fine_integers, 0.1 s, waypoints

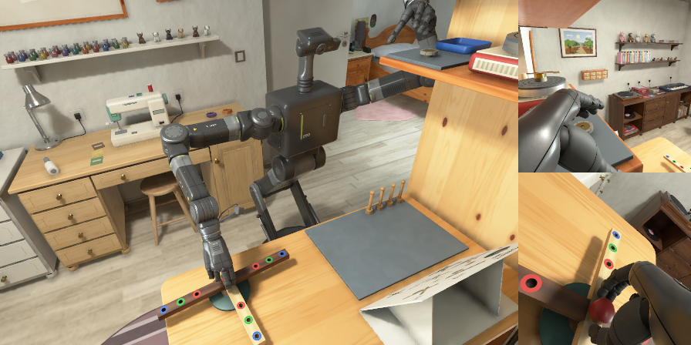R 385 -563 83, -1 0 -100, 99 -13 -1, 37, tips 15 21 124, 24 73 125, 6 73 125, -10 41 64, -21 39 59. L 332 113 680, 14 -74 -65, -88 21 -43, 96, tips 15 12 123, 21 -106 124, 4 -106 125, -13 -107 122, -28 -104 102. Base. Camera 968 -710 848, -75 37 -55, 48 88 -7
38518,-56275,8288,-23574,-20699,50,3709,1466,2061,12396,2368,7253,12517,627,7287,12543,-1004,4058,6403,-2148,3935,5903,33163,11268,67989,14256,-21759,11029,9600,1506,1202,12308,2108,-10566,12424,401,-10619,12530,-1252,-10691,12154,-2812,-10437,10222,0,0,0

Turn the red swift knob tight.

38518,-56275,8288,-15842,-27091,89,3745,1448,2015,12381,2367,7259,12514,625,7278,12547,-1004,4058,6603,-2075,3914,5909,33123,11233,67932,14322,-21800,10998,9600,1503,1201,12308,2109,-10565,12424,401,-10619,12530,-1253,-10691,12154,-2813,-10436,10222,-21,-19,-2
